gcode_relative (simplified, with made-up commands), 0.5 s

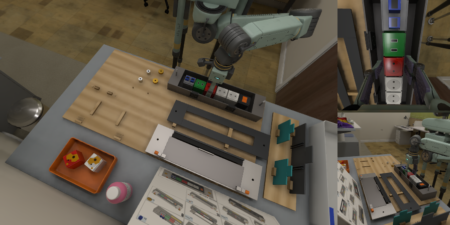R 499 85 58, 0 0 -100, -99 14 0, 55. Base. Camera 920 -17 624, -42 -7 -90, -24 97 4

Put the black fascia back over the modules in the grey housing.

G91 G1 X0.0 Y0.0 Z0.0 A0.0 B0.0 C0.0 S56.2
